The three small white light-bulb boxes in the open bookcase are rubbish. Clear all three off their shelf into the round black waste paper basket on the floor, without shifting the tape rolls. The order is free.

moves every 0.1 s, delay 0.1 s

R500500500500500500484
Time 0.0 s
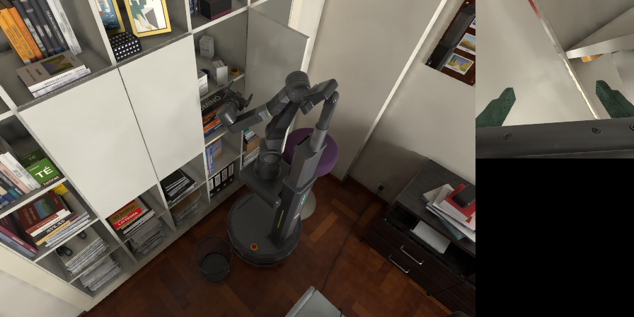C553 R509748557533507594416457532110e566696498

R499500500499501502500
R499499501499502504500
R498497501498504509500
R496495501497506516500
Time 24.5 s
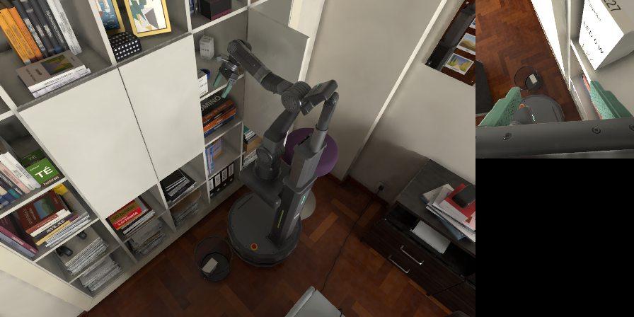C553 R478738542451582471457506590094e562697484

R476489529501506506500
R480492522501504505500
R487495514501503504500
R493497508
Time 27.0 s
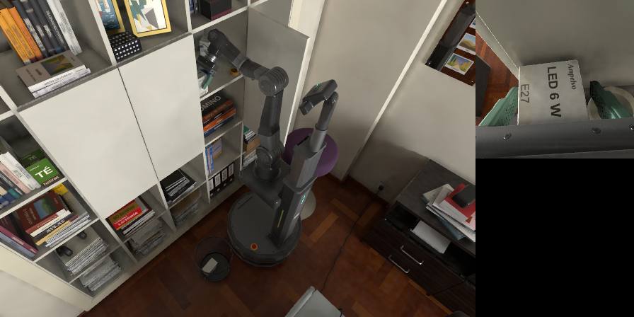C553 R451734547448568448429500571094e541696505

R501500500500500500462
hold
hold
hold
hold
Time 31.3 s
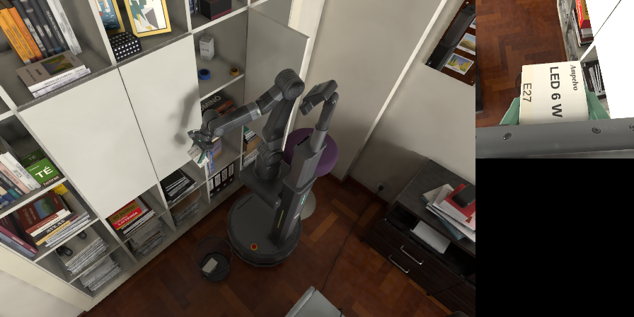C553 R452789468460587473438496579059e556696501

R501547473499500502500
R502547475499500502500
R503549476499499501500
R504550477498498500500
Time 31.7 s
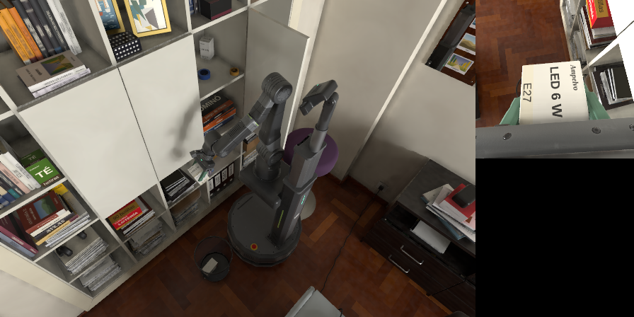C553 R452809455458586472438495578059e542696493

R504550478498498500500
R504550479498498500500
R505549479498497500500
R505549481498497500500
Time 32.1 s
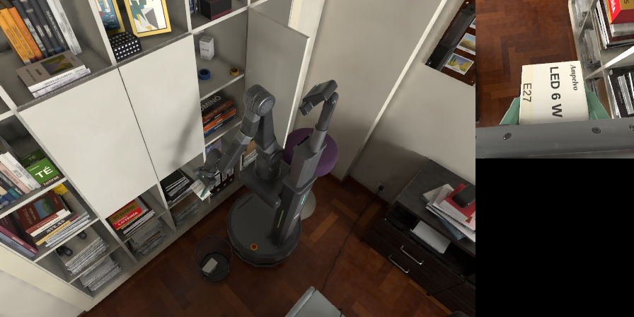C553 R454831445459585469435497576059e523701478

R506550481499497499500
R507551481500497499500
R507551482500496499500
R507551483500496499500
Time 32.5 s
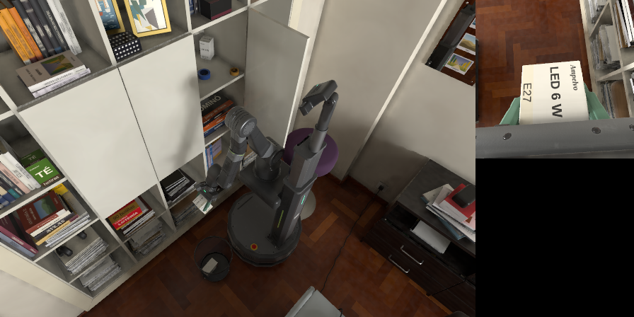C553 R456853436461585465432498573059e505714458

R507551484500497499500
R508551484500496499500
R508551484501496498500
R508551485502496498500
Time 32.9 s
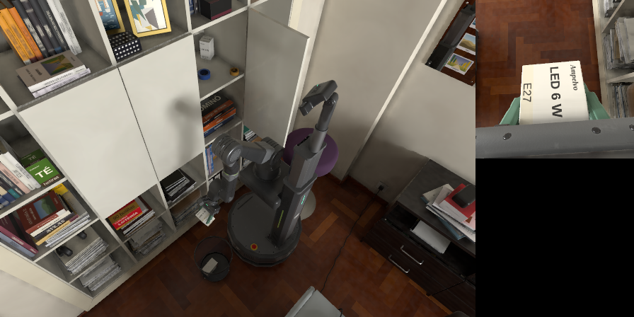C553 R459875428464586464428499569059e492734439

R508551486502496498500
R509551486502496498500
R509551486503496497500
R508552486503496497500
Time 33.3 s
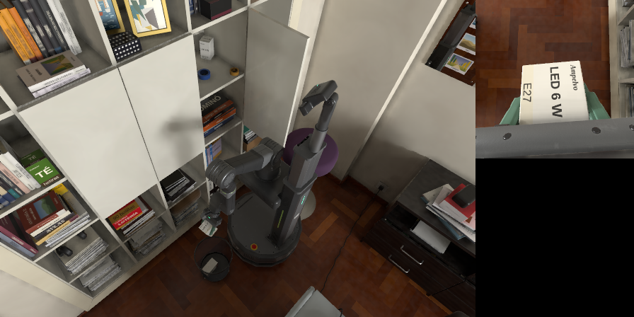C553 R462898421469588464424499564059e486756424

R508552488503497497500
R509552489504497496500
R509552489505497496500
R509552489505497496500
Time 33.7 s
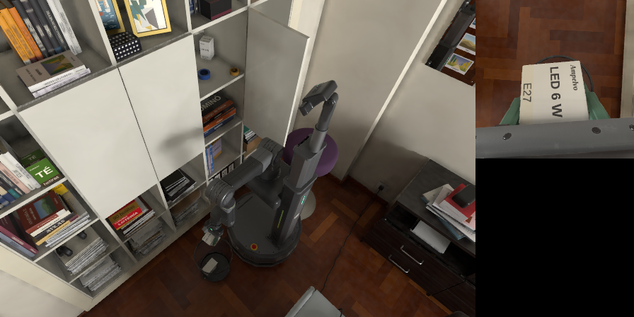C553 R466921415476592468420500560059e485777414

R508552491506497496500
R507552492507497495500
R507553494508498494500
R506553497508498494500
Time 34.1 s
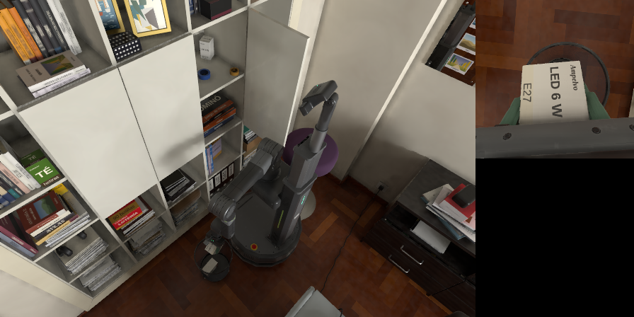C553 R469945411483595476418500557059e488798409

R504553500509499494500
R502553502510500493500
R502550503509500494500
R501544502506500496500
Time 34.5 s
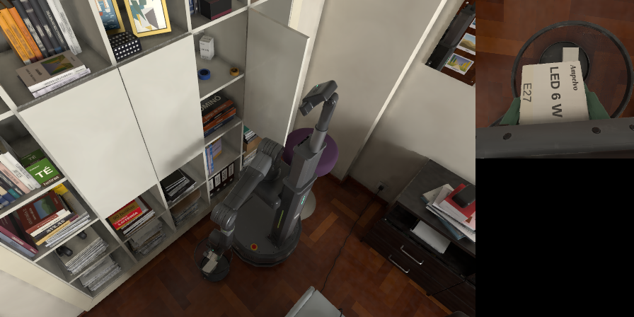C553 R471969410493599489417500556059e489819409

R501536501
R500528501
R500519501
R500511500499499500500
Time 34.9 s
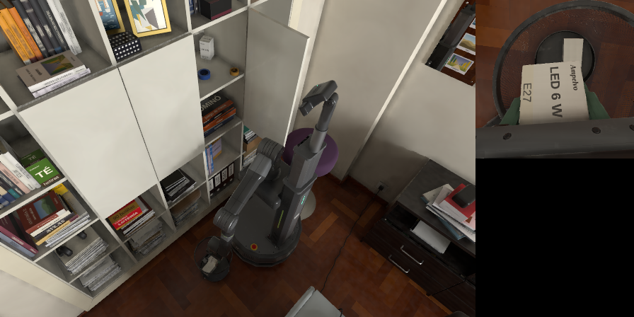C553 R471985411497600495417500556059e492836412

R500505500
hold
hold
hold
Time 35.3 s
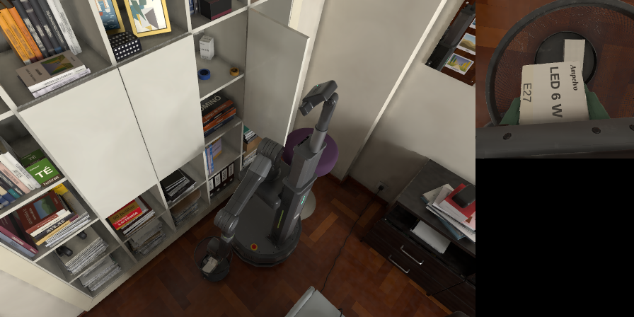C553 R471989410497600494416500555059e492840413

hold
hold
R500498501
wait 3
R501501500
R501505500e501506499
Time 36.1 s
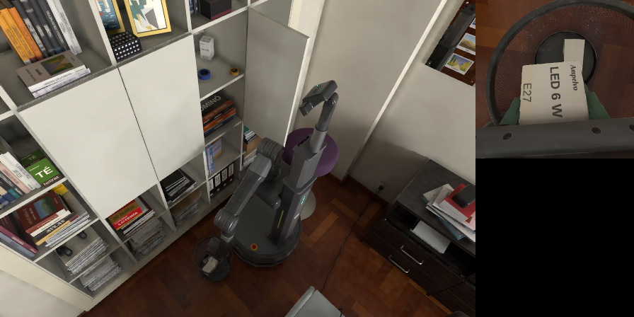C553 R471988411497600494416500555059e492839413

R500511500e501512499
R500516501e500518500
R500521501e501523501
R500524501e502525501
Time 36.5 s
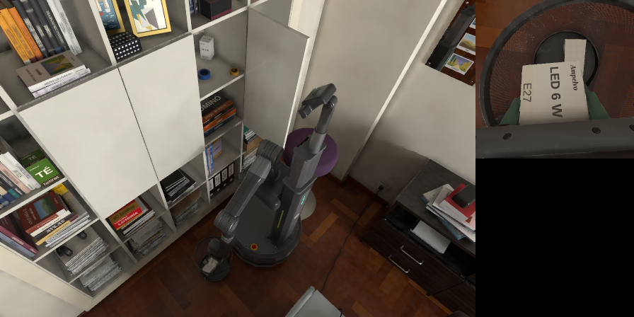C553 R471993410497600494416500555059e492844413

R500521500e501523500
R500519500e501520499
R500520500e501522500
R500520500e501521500
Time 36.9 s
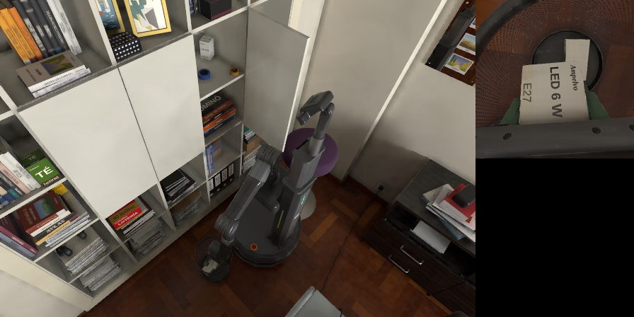C553 R471999411497600494416500555059e492854413

R500519500e501520500
R500518500e500519499
R500518500e500519499
R500520501e500521499
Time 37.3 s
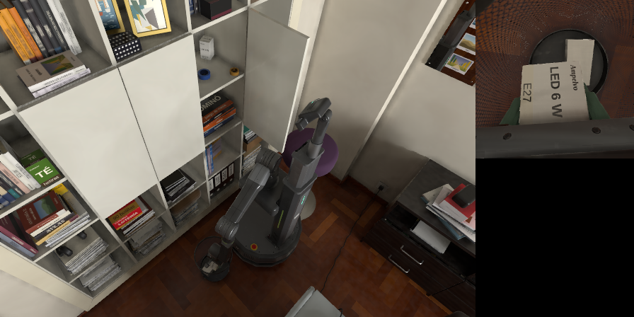C553 R471999410497600494416500555059e492863413

R500520501e500522500
R500520500e501521500
R500519500e501520500
R500518500e501519500
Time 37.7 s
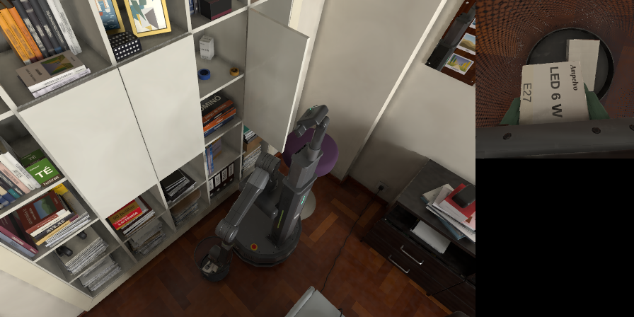C553 R471999410497600494416500555059e492872413

R500515500e500517499
R500511500e499512497
R500505501
hold
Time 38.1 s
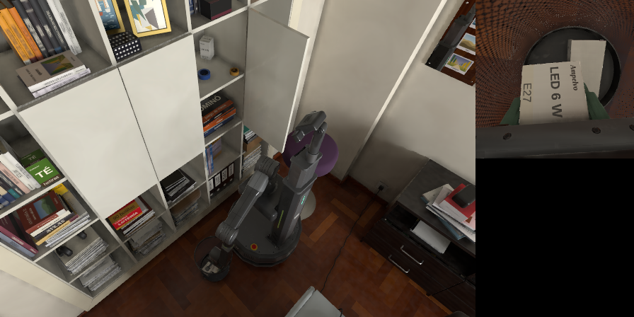C553 R471999410497600494416500555059e492879413

hold
R500501500
hold
R500500500500500501521
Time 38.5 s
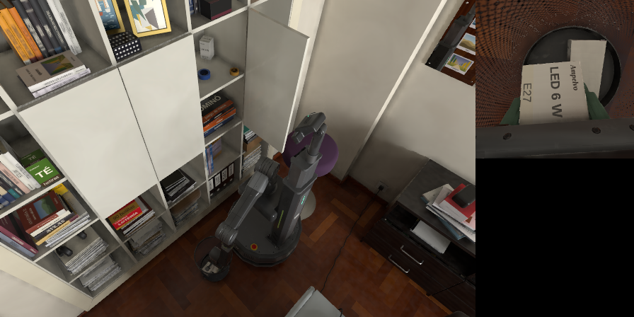C553 R471999411497600494416500555059e492879413

hold
R500500500500500500500
hold
hold
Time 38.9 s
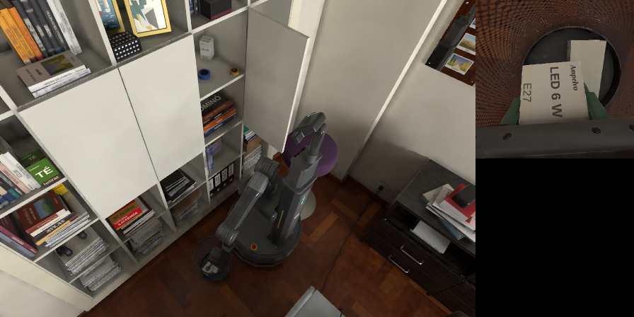C553 R471999410496600494416500555067e492879412

hold
hold
hold
hold
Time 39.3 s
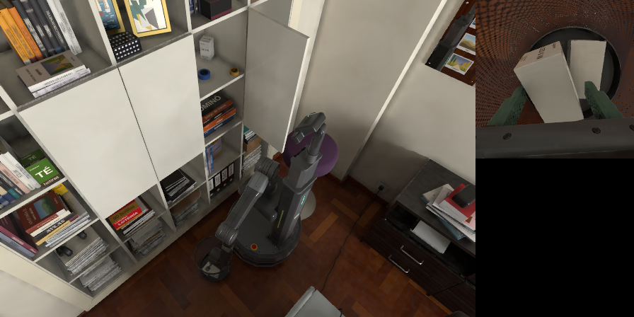C553 R471999410496600494416500555080e492879413

hold
hold
R500497500
R500492500e500493500
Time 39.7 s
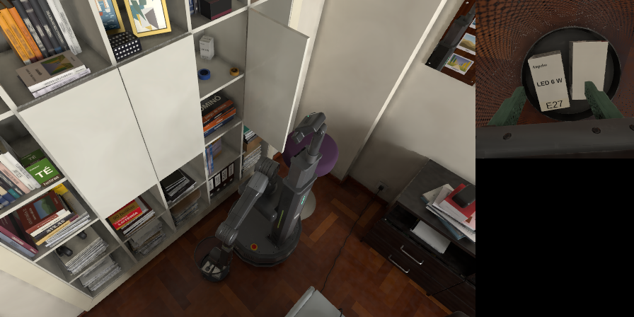C553 R471999410496600494416500555080e492879413

R500487500e500488500
R500482500e500483500
R500477500e499478499
R500476500e499477499
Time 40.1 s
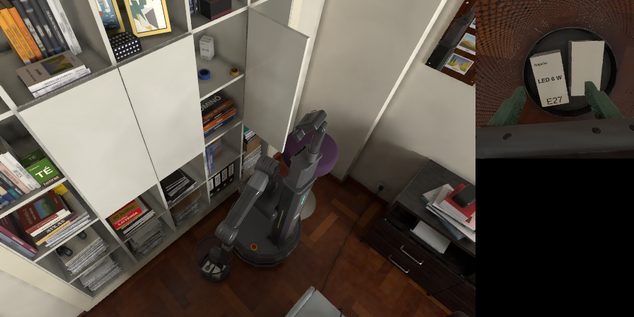C553 R471999411496600494416500555080e492874412

R500479501e500480500
R501480501e500481501
R500478500e500479500
R500480500e500481500
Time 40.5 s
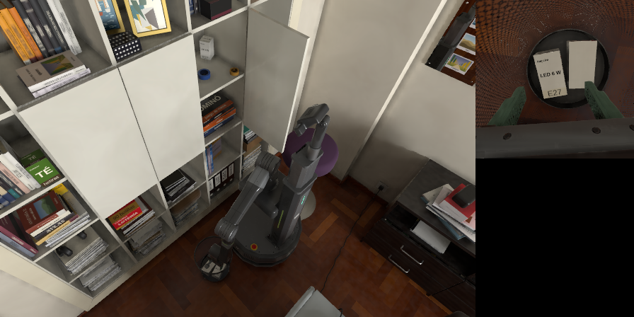C553 R471999410496600494416500555080e492864412

R500481501e500483501
R501481501e500482501
R500479500e500480500
R500480500e500481500
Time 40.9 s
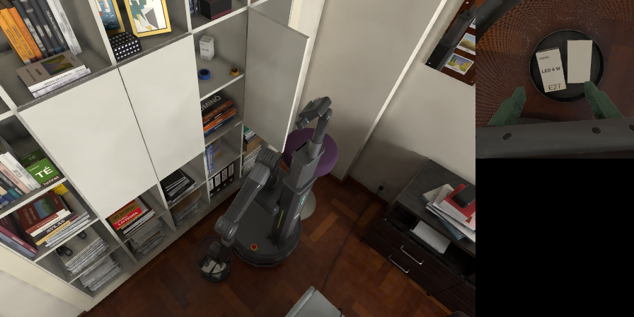C553 R471999411496600494416500555080e492855412

R500480500e500481500
R500481501e500482501
R500480500e500481501
R500479500e500480500
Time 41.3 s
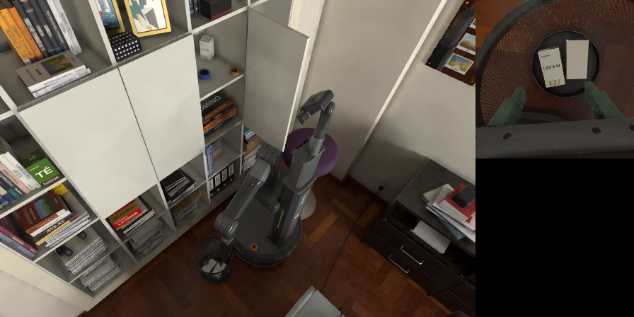C553 R471996410496600494416500555080e492847412

R500480500e500481500
R500481501e500482501
R500483501e501485502
R500488500e501489502
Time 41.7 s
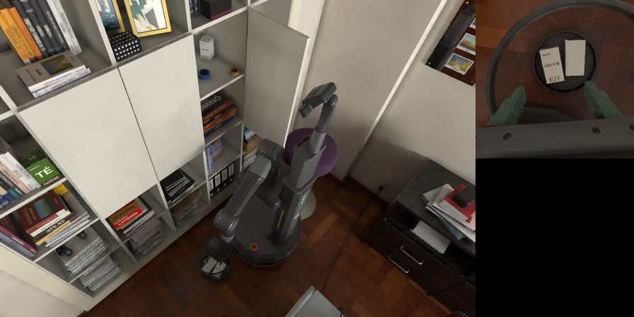C553 R471987410496600494416500555080e492838412

R500494500
hold
hold
hold
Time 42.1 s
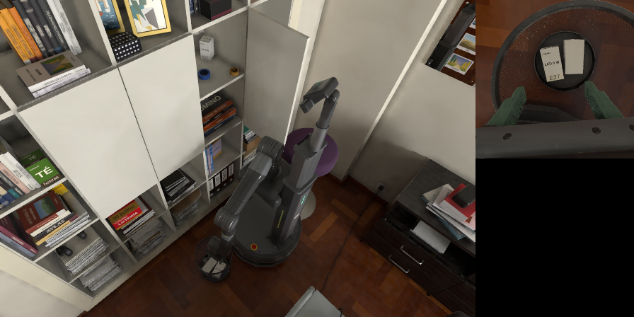C553 R471985411496600494416500555080e492836412

R500499500
R500499500500500500510
R500496501
R500491502501500499500
R500482501
R500473500499500500500
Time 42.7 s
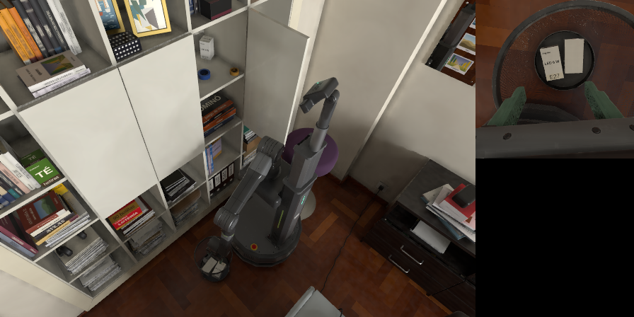C553 R471983411497600495416500555088e492834412

R500462499496500503500
R499454499492500505500
R498449501490501506500
R496447507490502506500
